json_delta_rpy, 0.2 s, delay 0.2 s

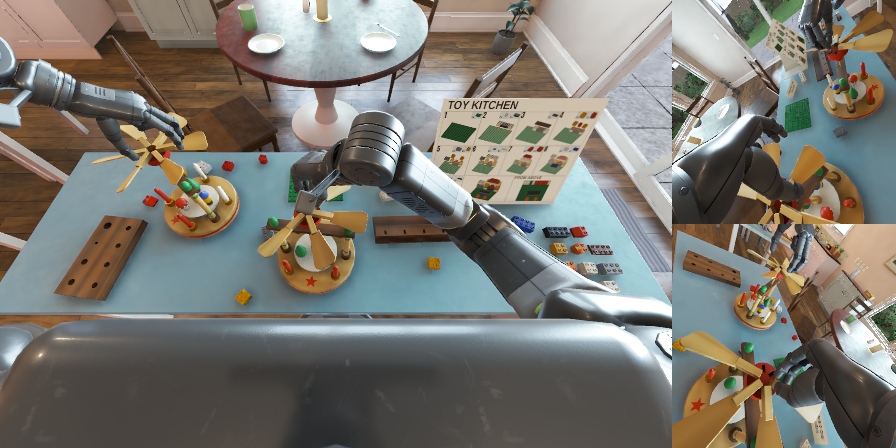R 332 50 287, -2 2 -100, 67 74 0, 0, tips 15 39 124, 24 56 126, 6 53 123, -10 40 66, -22 39 59. L 431 381 333, 1 0 -100, -43 90 0, 74, tips 15 -2 125, 24 -92 126, 6 -92 126, -10 -40 66, -21 -39 60. Base. Head 0 62. Camera 56 3 705, 47 0 -88, 0 -100 0

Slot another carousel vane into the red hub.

{"right": {"position": {"x": -1.0, "y": 0.1, "z": 5.8}, "rotation": {"roll": -0.7, "pitch": -1.0, "yaw": 1.0}, "grip": 0.12, "thumb": {"thumb_x": 0.6, "thumb_y": -4.6, "thumb_z": 0.4}, "index": {"index_x": 0.9, "index_y": 2.0, "index_z": -0.8}, "middle": {"middle_x": -0.8, "middle_y": 3.9, "middle_z": 0.9}}, "left": {"grip": 0.78}}
